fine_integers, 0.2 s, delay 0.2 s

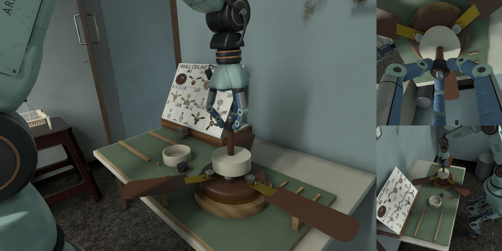R 424 -116 987, 0 0 -100, 58 -81 0, 26, tips 0 -19 147, 18 11 146, -20 12 146. Base. Camera -77 -395 1198, 72 60 -35, 62 -78 -8
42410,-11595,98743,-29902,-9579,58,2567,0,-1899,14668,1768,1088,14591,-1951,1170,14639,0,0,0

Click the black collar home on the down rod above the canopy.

42412,-11603,94790,-29904,-9582,46,1102,0,-744,14184,546,444,14014,-544,258,13932,11,17,0
